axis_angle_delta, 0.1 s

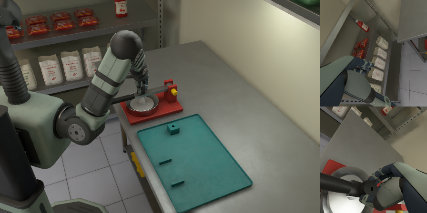R 466 -239 124, -1 -1 -100, 97 23 -1, 30, tips 12 16 104, 18 58 105, 3 60 105, -10 53 103. L 428 342 321, 0 0 -100, -100 0 0, 81, tips 13 10 103, 18 -89 104, 3 -89 105, -11 -90 102. Base. Camera -524 -676 915, 73 26 -64, 33 -95 -1

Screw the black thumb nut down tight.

right position: 0.2 0.0 -0.3; rotation: 0.00 -0.02 -1.00 26.2; gripper: 1.5; thumb: 0.3 3.1 -1.1; index: -0.1 -1.9 -0.6; middle: 0.0 -1.0 -0.4; ring: 0.0 0.0 0.0
left position: 0.1 0.0 0.0; rotation: -0.97 0.18 -0.14 0.1
base: 0.0 0.0 0.0
